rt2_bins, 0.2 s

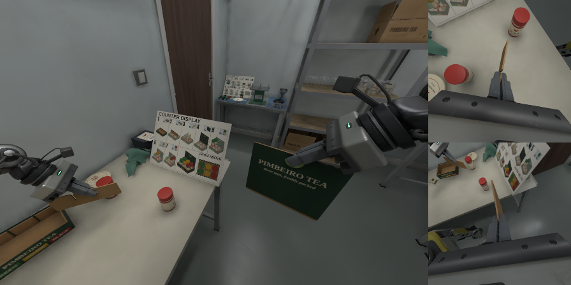R 337 -213 1156, 43 50 -75, 76 -65 0, 2. L 476 356 954, 13 -50 -86, -97 -25 0, 2. Base. Camera 128 -11 1359, 82 -11 -56, -13 -99 0

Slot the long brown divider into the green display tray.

0 128 128 128 128 128 128 255 119 164 120 128 128 151 254 128 128 128
